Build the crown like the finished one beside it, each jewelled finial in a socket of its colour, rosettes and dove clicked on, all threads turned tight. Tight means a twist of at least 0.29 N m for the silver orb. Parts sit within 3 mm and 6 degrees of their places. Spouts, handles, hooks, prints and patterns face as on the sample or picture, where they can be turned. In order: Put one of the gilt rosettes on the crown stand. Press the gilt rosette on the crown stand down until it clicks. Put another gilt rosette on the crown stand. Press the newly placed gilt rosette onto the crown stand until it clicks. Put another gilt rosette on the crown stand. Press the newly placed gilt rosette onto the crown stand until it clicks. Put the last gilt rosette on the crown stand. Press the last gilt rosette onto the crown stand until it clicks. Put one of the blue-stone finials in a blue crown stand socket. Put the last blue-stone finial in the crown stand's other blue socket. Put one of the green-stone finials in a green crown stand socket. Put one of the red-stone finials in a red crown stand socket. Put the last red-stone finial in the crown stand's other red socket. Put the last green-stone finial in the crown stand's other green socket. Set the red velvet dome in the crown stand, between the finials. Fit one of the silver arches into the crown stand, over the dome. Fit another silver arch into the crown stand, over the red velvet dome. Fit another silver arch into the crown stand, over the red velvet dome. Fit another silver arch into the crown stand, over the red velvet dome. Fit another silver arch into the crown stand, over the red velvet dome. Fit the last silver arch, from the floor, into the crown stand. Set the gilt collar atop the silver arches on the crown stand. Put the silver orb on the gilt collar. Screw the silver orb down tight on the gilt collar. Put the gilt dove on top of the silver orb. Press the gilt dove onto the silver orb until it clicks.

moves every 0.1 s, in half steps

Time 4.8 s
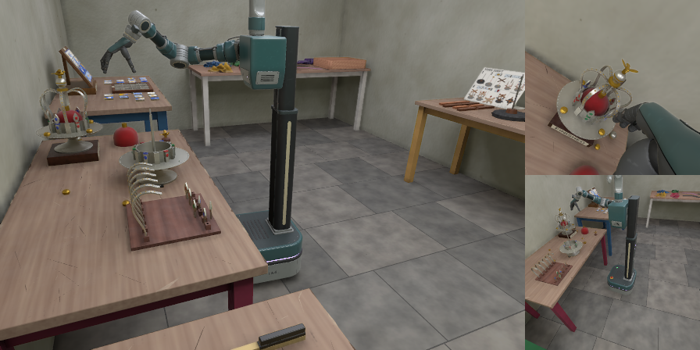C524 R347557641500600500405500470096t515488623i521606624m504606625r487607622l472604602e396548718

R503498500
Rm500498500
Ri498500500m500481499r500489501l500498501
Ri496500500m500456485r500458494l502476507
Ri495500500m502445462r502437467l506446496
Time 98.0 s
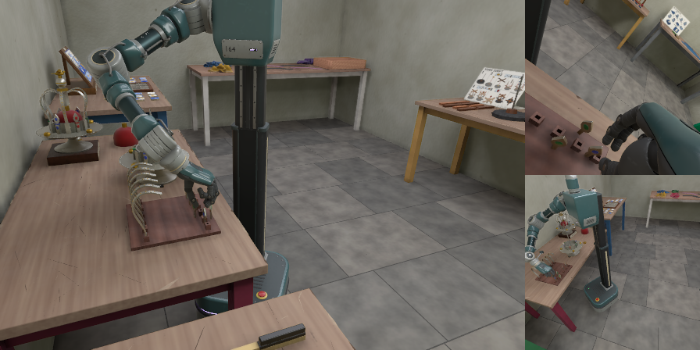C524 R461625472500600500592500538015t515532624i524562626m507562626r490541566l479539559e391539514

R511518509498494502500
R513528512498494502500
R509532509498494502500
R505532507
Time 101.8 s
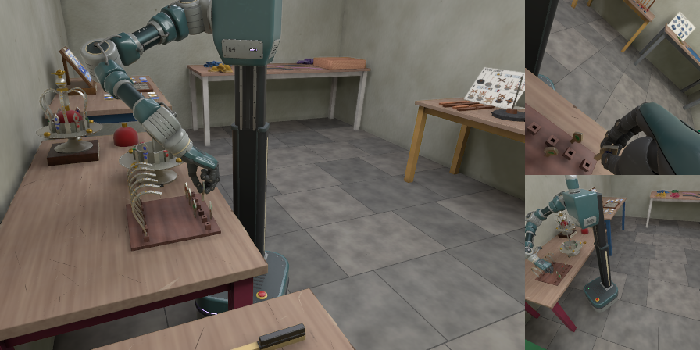C524 R463614474499600498591501542000t515539624i524554626m506554625r490543556l478542551e388533513

B500501500
B496506500
B490516500
B482527501
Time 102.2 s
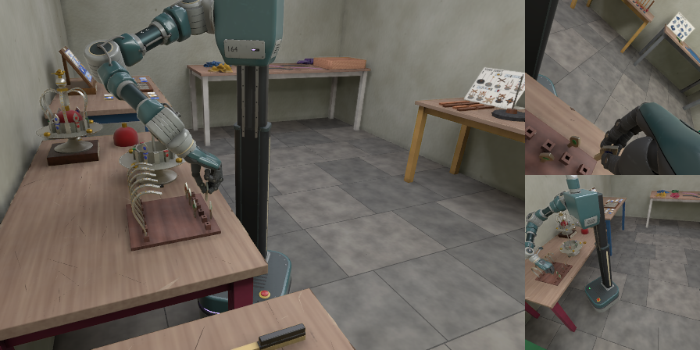C524 R467614476500600499591501542000t515539624i524554626m506554625r490543556l478542551e392533514

R509496505 B476537501
B471545502
Rt501516494m500492496 B468551501
B466552501
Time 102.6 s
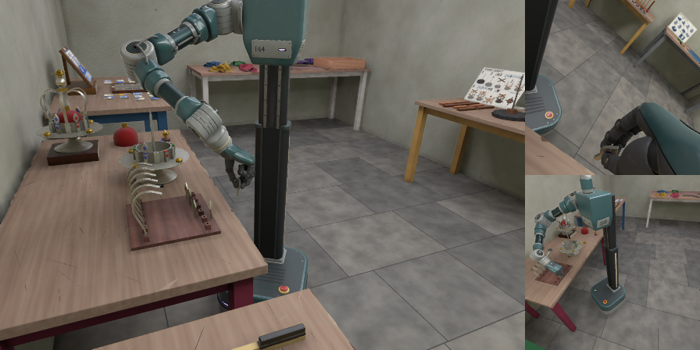C524 R491614485499600498590501543000t515539624i524554626m506554625r490543556l478542551e413533521

B467551501
B469548502
B473543501
B478535501
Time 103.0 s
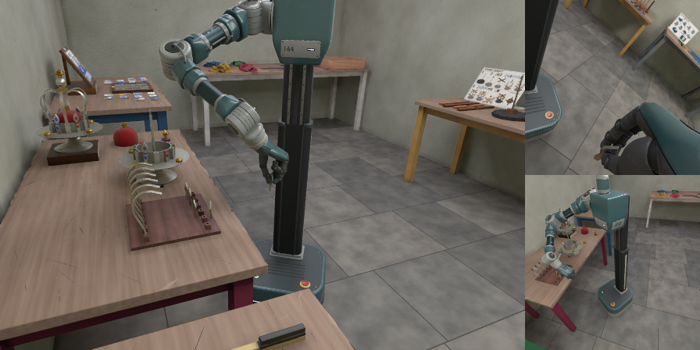C524 R512614493499600498590502543000t515539624i524554626m506554625r490543556l478542551e436533531

B484525501
B491514501
hold
hold
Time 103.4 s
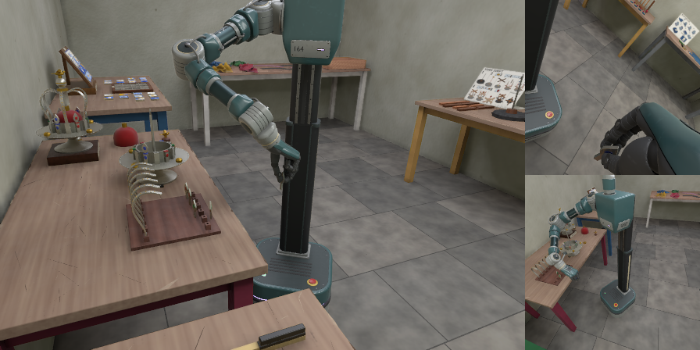C524 R520614495499600498590502543000t515539624i524554626m506554625r490543556l478542551e445533534

hold
hold
hold
hold
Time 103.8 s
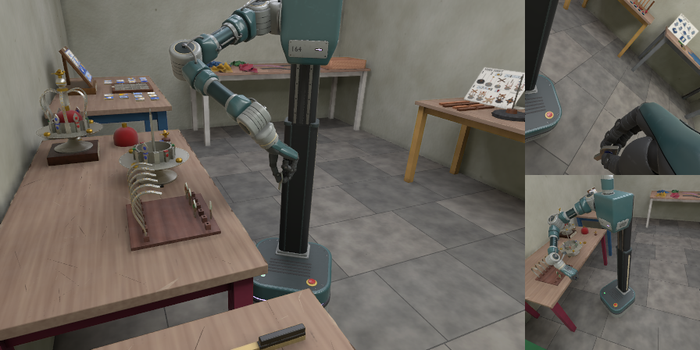C524 R519614495499600498590501543000t515539624i524554626m506554625r490543556l478542551e444533533

hold
hold
hold
R486492526500508500500
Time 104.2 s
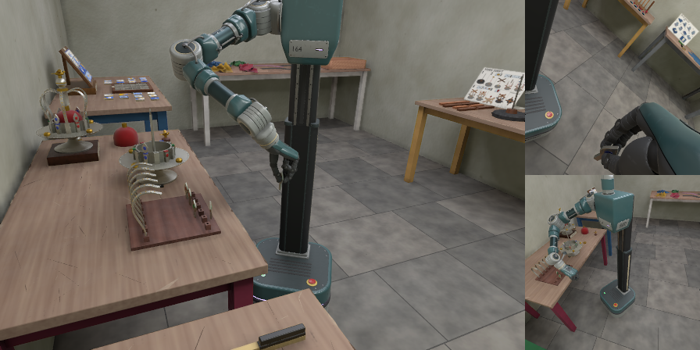C524 R520614496499600498590501543000t515539624i524554626m506554625r490543556l478542551e444533533

R471482553500516500500
R456476573500524500500
R446472584500532498500
R441470591500540498500
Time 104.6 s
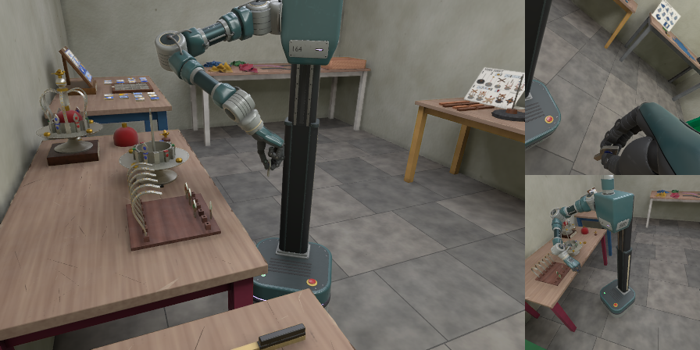C524 R508608512500600498597500523000t515539624i524554626m506554625r490543556l478542551e430528548

R439470595502546498500
R437470594502550498500i498490496
R433472592500552498500
R430474589500554500500
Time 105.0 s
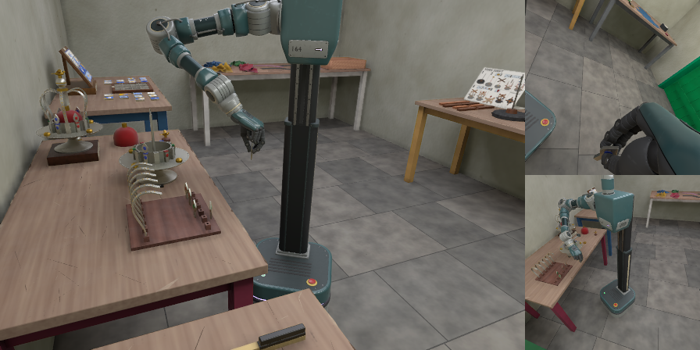C524 R493602532501600498599499485000t515539624i524553625m506554625r490543556l478542551e416518578

R428476585500554500500
R425478581500552498500
R423480576500552498500
R420482572500554498500
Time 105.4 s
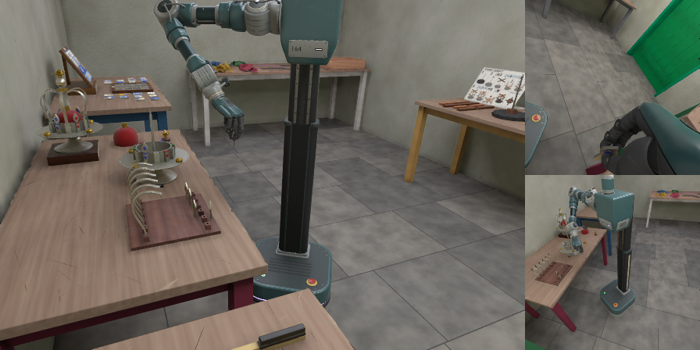C524 R476598549503600498585497447000t515539624i524553625m506554625r490543556l478542551e415501610

R418484568500552498500e543428619
R413486563500552500500e555444618
R409488558500554500500e569470620
R406492554498554500500
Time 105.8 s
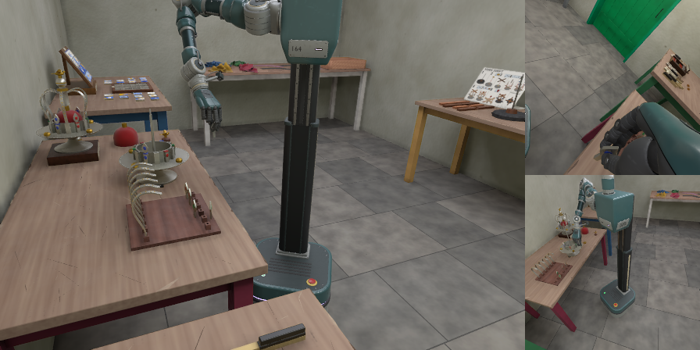C524 R455595563502600497557496418000t515539624i524553625m506554625r490543556l478542551e427489636

R405494550498554498500
R399496549498556498500e573512584
R395498545498556500500e564520565
R394498540500550500500e547520545
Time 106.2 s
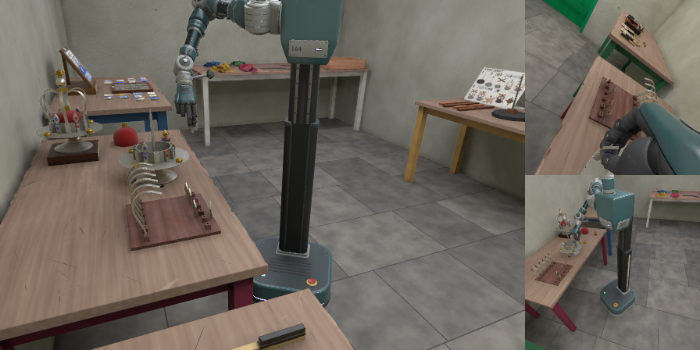C524 R432594574501600494518494402000t515539624i524553625m506554625r490543556l478542551e443491655

R392500536500544500500e529522526
R397502531500536500500e516522516
R405502528500528502500
R422500522500518502500
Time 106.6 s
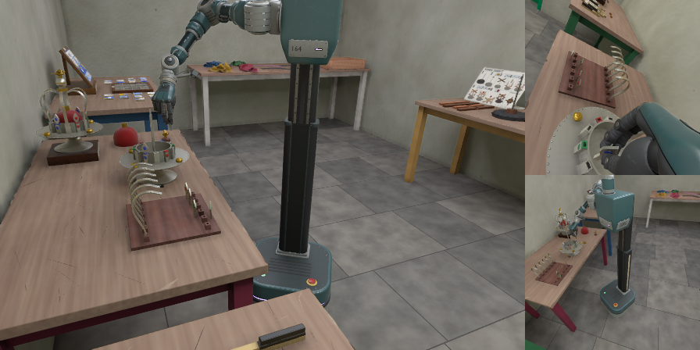C524 R410594581500600493494493400000t515539624i524553625m506554625r490543556l478542551e447495659

R441500516500510502500
R462500509500506500500
R479500503
R492500501502502502500
